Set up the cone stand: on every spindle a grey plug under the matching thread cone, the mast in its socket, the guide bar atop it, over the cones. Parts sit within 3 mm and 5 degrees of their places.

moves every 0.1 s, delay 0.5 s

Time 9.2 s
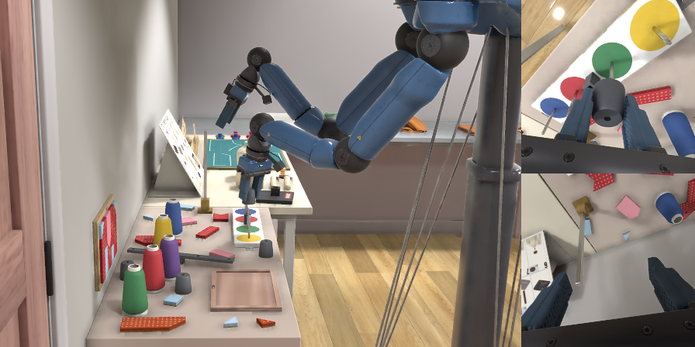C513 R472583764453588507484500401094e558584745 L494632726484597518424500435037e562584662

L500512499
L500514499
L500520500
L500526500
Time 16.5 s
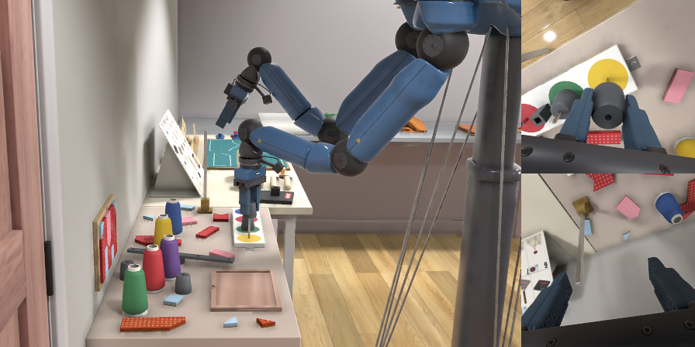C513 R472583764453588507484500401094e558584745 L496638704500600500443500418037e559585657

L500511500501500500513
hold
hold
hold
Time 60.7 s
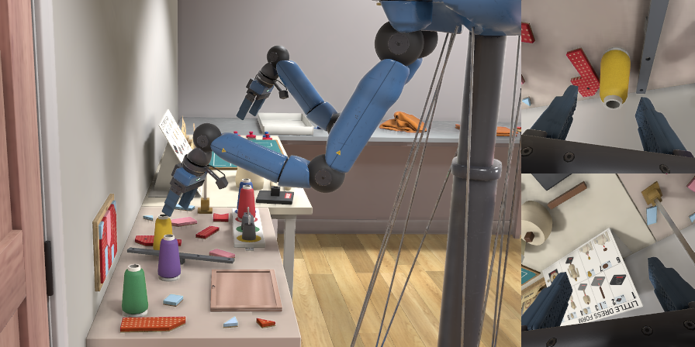C513 R489583810456588519461500408094e568584771 L444629677461590519458500409072e543594650

L494517504
L489529507
L485536508
L486532507
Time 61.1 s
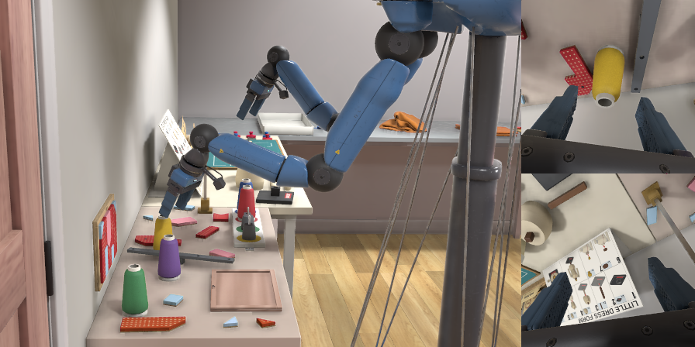C513 R490583810456588519461500408094e568584771 L443629676461590518458500409072e543594650

L490521505
L496510502
hold
hold
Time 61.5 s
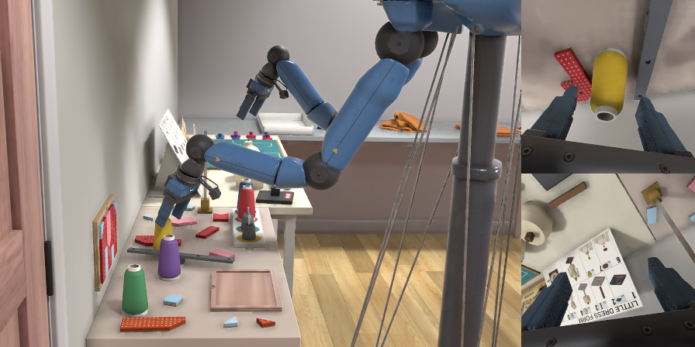C513 R490583810456588519461500408094e568584771 L440639678461590518458500409072e541593651

L501499500500500500460
L500500500500500500460
L500500500500500500460
hold
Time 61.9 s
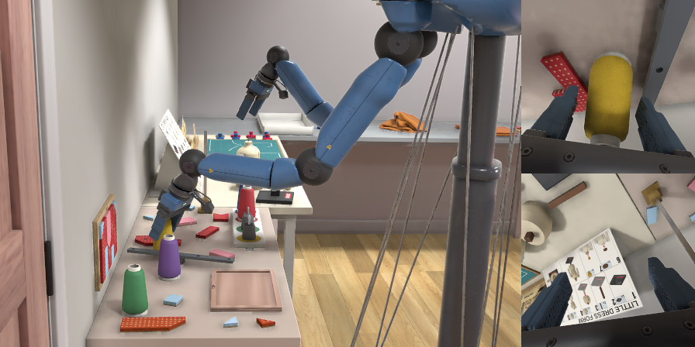C513 R489583810456588519461500408094e568584771 L436647680461590518458500409072e537590652

L500500500500500500460
L501500500500500500490
L501498500500500500490
L500492500500499500490
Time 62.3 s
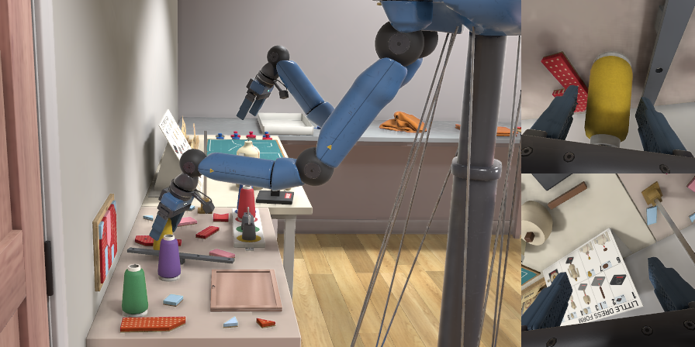C513 R490583810456588519461500408094e568584771 L436647680461590518458500409067e537590652

L502483501
L514475506500496500500
L528471511500493500500
L537473514500492500500
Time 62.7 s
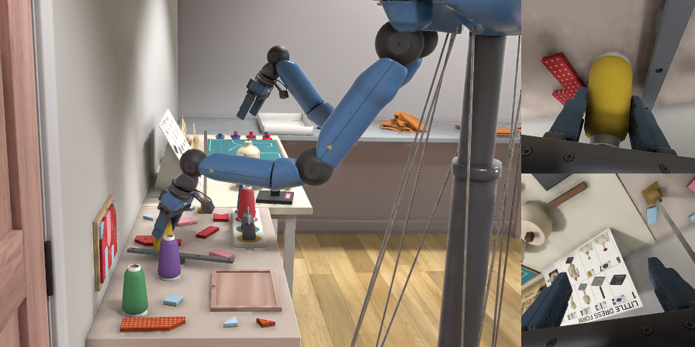C513 R490583810456588519461500408094e568584771 L436647680461590518458500409050e537590652

L542477516500491500500
L544480517500491500500
L544482517500491500500
L544484518500491500500
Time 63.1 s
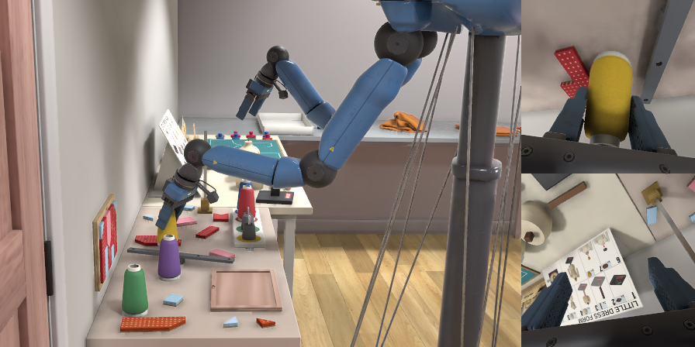C513 R489583810456588519461500408094e568584771 L442637683460590516464500407050e543593653

L545485518500491500500
L546486518500491500500
L546488518500491499500
L545491517500491499500
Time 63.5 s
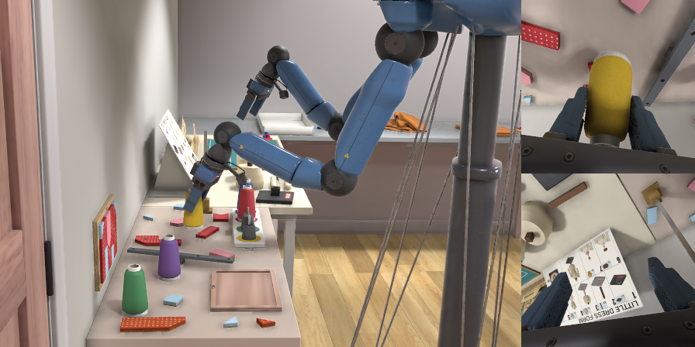C513 R490583810456588519461500408094e568584771 L460628690457590510477500403050e556598654

L542495516500492500500
L532501513500494500500
L521505508500496499500
L510504504
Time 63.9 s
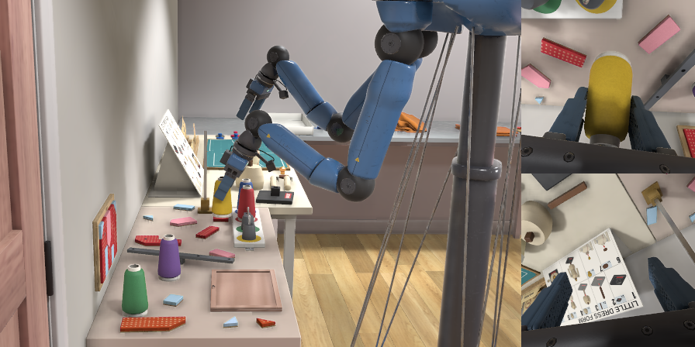C513 R489583810456588519461500408094e568584771 L478622697456590505489500401050e564600654

L503502501500499500500
hold
hold
L500505500
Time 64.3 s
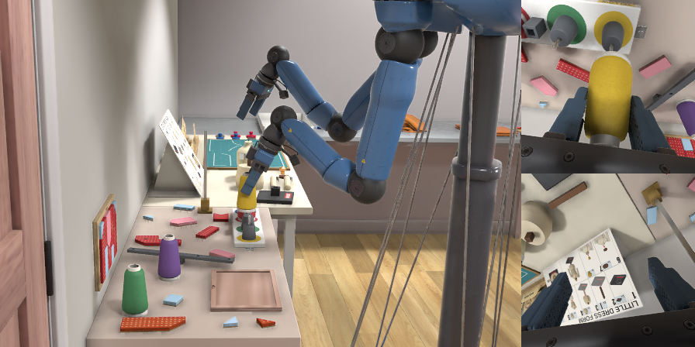C513 R490583810456588519461500408094e568584771 L494622704456590500500500400050e572602653

L500513500
L501522500
L501528500
L500531500
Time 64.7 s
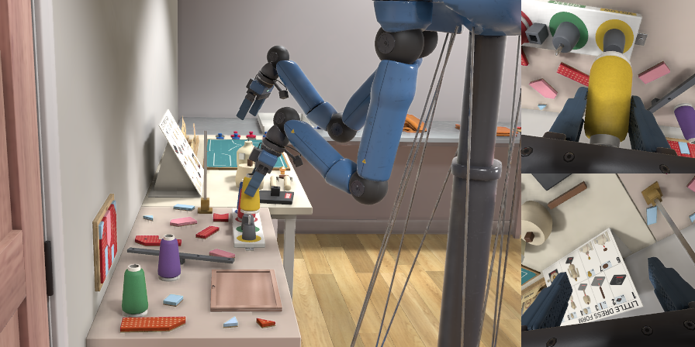C513 R489583810456588519461500408094e568584771 L495622704456590500501500400050e572602653

L500531500
L500525500
L501518500500500500522
L501509499
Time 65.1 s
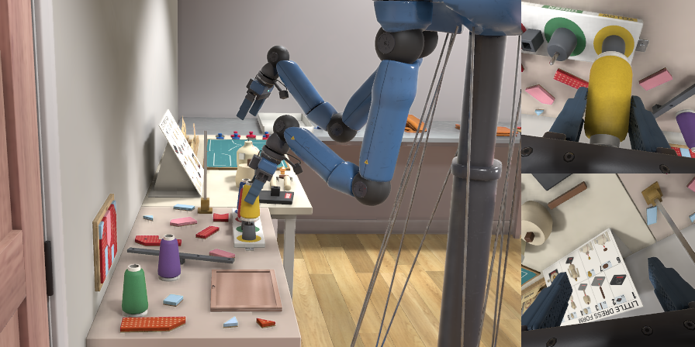C513 R490583810456588519461500408094e568584771 L495631704456590499501500400050e574602651

hold
hold
hold
L500500500
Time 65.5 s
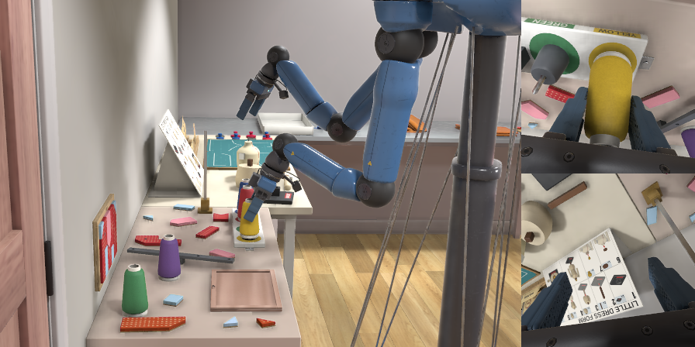C513 R489583810456588519461500408094e568584771 L495643704456590499501500400050e576603649

L500498500
L500491500
L500481499
L498468497
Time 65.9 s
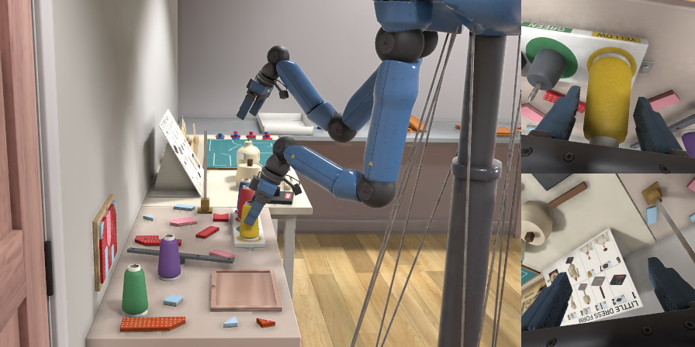C513 R490583810456588519461500408094e568584771 L495643704456590499501500400072e576603649

L496458491
L490461478
L484470465
L480480456
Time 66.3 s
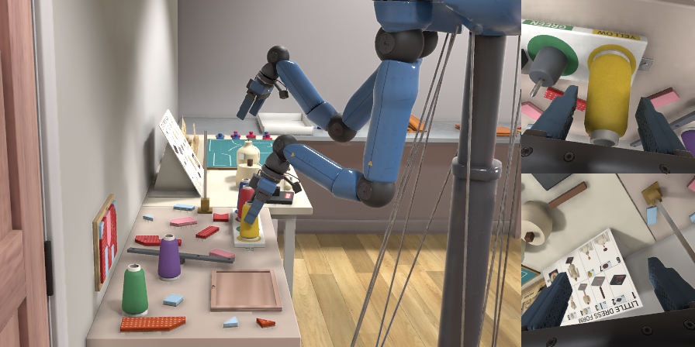C513 R490583810456588519461500408094e568584771 L495639704456590499501500400072e576603649

L478488453
L478494452
L478497452
L478500452
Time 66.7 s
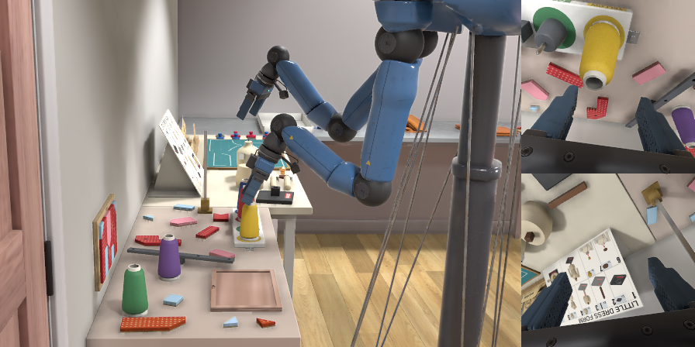C513 R490583810456588519461500408094e568584771 L491623695457590500501500400072e574602649

L478501452
L478502452
L478504452
L478505452
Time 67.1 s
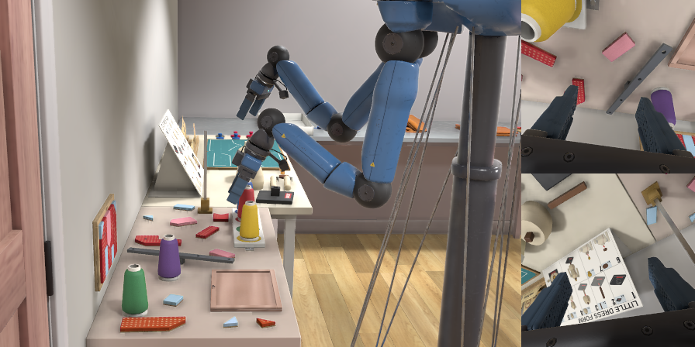C513 R490583810456588519461500408094e568584771 L482620674457590500501500400072e573603646

L478505453
L478505453
L478506452
L479506452
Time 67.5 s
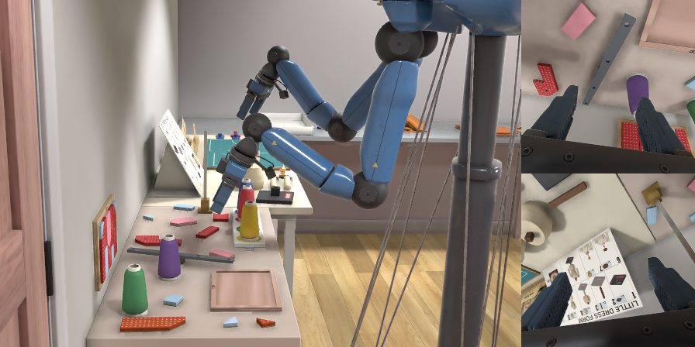C513 R490583810456588519461500408094e568584771 L472621653457590500501500400072e569602644

L479505452
L478505452
L478505453
L479505453
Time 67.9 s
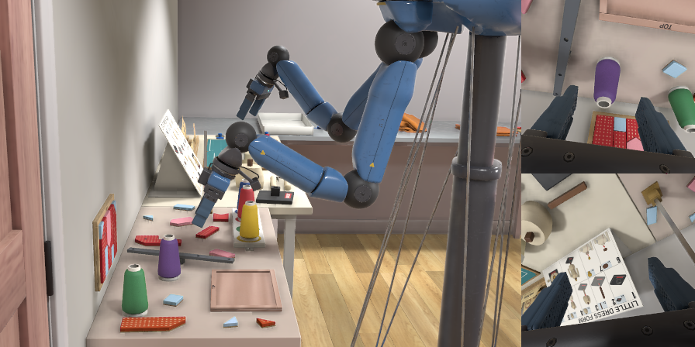C513 R490583810456588519461500408094e568584771 L463624631457590500501500400072e562601640

L479505453
L479505453
L480505456
L484503466
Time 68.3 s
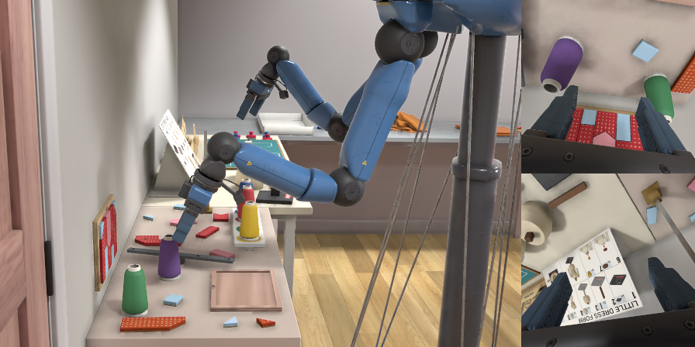C513 R490583810456588519461500408094e568584771 L454626610457590500501500400072e552597633

L490502478
L496501490
L499499498
hold
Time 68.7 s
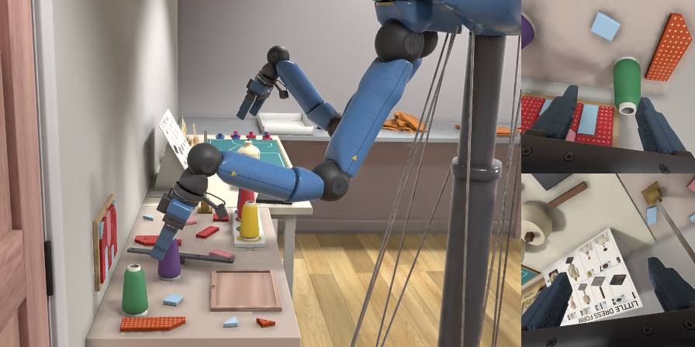C513 R489583810456588519461500408094e568584771 L445629590457590500501500400072e542591623

hold
L496508503
L492517504
L486528504
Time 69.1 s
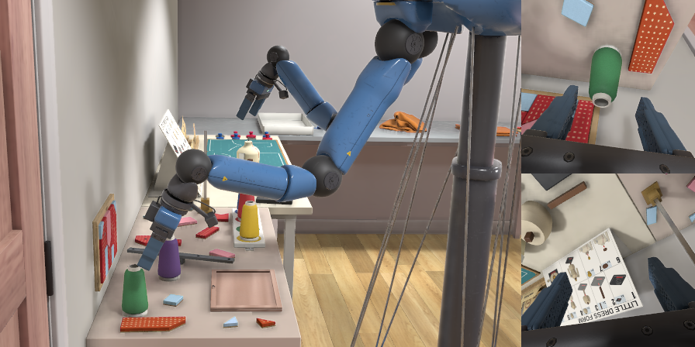C513 R489583810456588519461500408094e568584771 L442629583457590500501500400072e538588620

L482536502
L485531501
L490521500
L496510500
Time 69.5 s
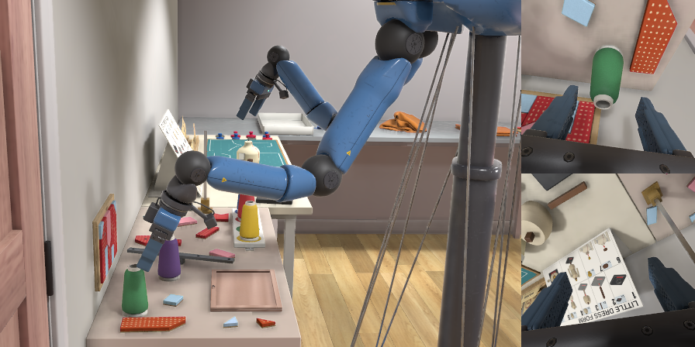C513 R490583810456588519461500408094e568584771 L441633584457590499501500400072e537588620

L499502500
hold
L501500501500500500460
L500500500500500500460
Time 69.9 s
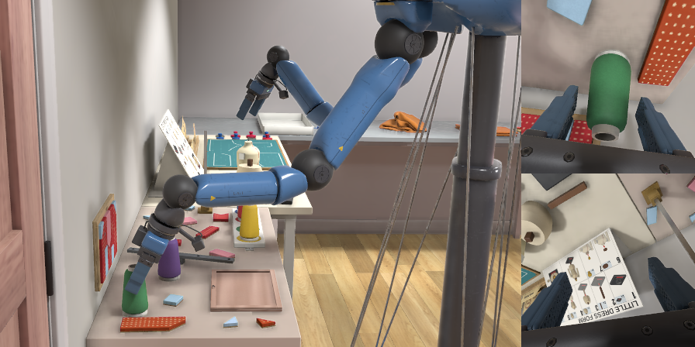C513 R489583810456588519461500408094e568584771 L434646585457590499501500400072e532584619

L500500500500500500460
hold
L501500500500500500460
L500499500500500500460
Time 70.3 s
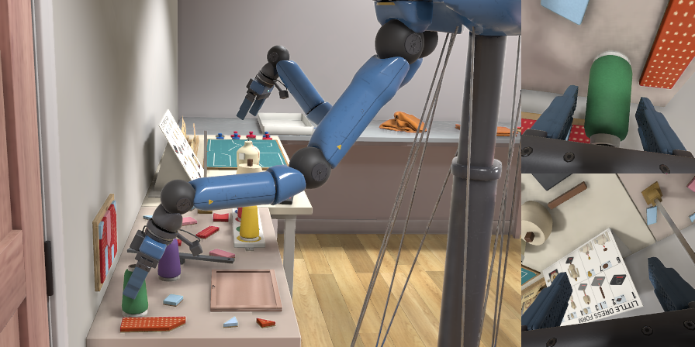C513 R490583810456588519461500408094e568584771 L434647585457590499501500400072e531584619

L500499500500500500490
L500499500500500500490
L500498500500500500490
L501491500
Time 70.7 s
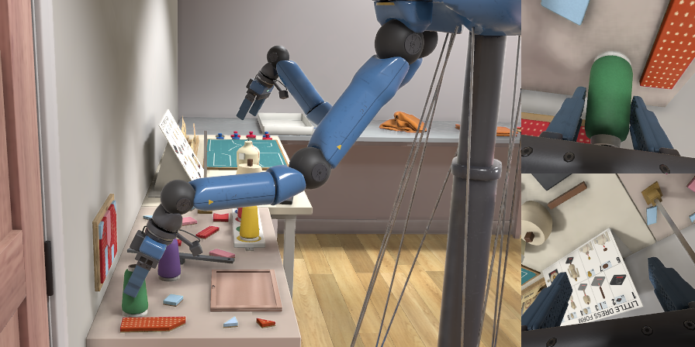C513 R489583810456588519461500408094e568584771 L434647585457590499501500400050e532584619

L503482503
L511476515
L519473528
L526477536
L529481540
L530485542
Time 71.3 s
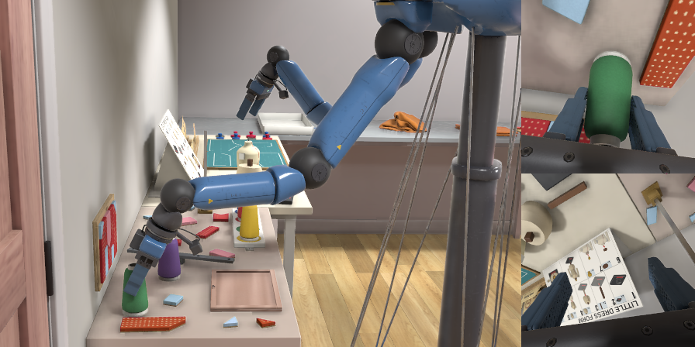C513 R489583810456588519461500408094e568584771 L434645585457590499501500400050e532584619

L530487541
L530488542
L530488543
L529488544
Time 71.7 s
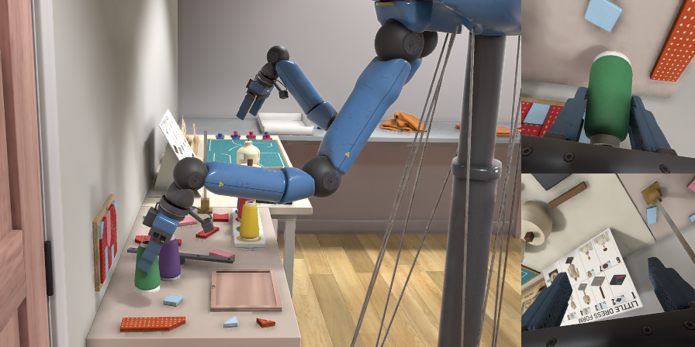C513 R489583810456588519461500408094e568584771 L441635595456590499501499400050e540591625

L528488544
L527488544
L525488545
L523488547
